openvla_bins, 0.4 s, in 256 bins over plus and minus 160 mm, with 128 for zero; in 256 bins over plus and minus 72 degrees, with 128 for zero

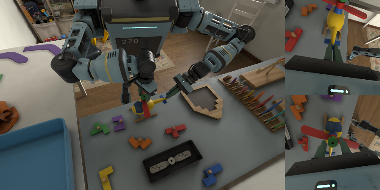R 8 8 686, -3 63 78, -67 -59 45, 42. L 147 0 770, -73 61 31, -37 -73 57, 6. Base. Camera 686, 2 -62 -78

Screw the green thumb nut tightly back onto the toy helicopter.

128 128 128 130 77 64 96 128 128 128 128 128 128 0 128 128 128
